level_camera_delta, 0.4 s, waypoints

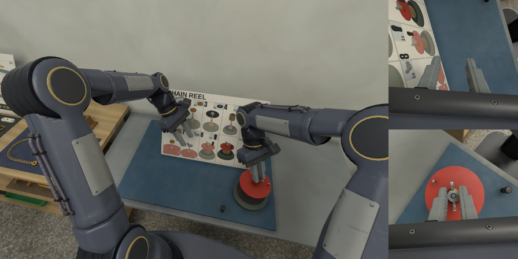R 219 573 294, 22 87 -44, -89 -1 -46, 17. L -29 537 430, 43 86 -27, -53 0 -85, 38. Base. Camera 728, 0 75 66, 100 0 0

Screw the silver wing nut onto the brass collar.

R500502500499528500539 L500500500500500500500 B500500500
